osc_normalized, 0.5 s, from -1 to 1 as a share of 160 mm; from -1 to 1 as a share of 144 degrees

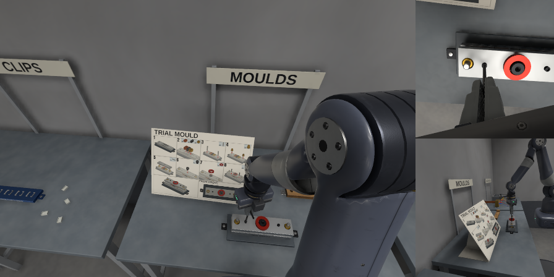R 360 110 151, -3 -1 -100, 48 -88 -1, 4. Base. Camera 21 174 796, 70 17 -69, 24 -97 0

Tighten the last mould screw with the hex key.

[-0.005, 0.005, 0.024, -0.002, -0.001, 0.344, 0.99, 0.000, 0.000, 0.000]
